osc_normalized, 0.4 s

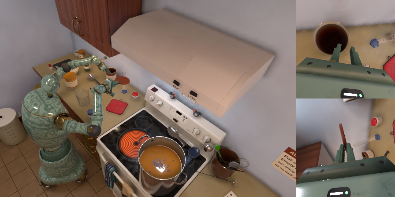R 577 -274 358, 94 21 -26, -25 -5 -97, 9. L 760 149 148, 57 -18 -80, -29 -96 1, 29. Base. Camera -95 -1315 1375, 51 51 -69, 75 -66 7

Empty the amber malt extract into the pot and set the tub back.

[-0.006, -0.029, 0.014, 0.003, 0.003, -0.013, 1.00, 0.000, 0.000, 0.000, 0.000, 0.000, 0.000, 0.47, 0.000, 0.000, 0.000]
